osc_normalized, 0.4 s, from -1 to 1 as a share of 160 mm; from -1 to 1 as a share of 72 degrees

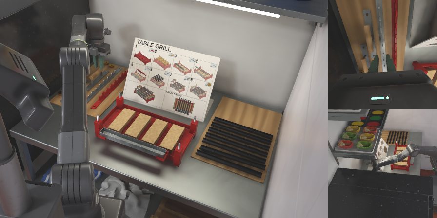R 806 162 137, 0 0 -100, -24 -97 0, 20. Base. Camera -506 -308 982, 78 8 -62, 15 -99 6

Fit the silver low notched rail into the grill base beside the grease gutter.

[-0.003, -0.009, -0.041, 0.000, 0.000, 0.000, 0.63, 0.000, 0.000, 0.000]
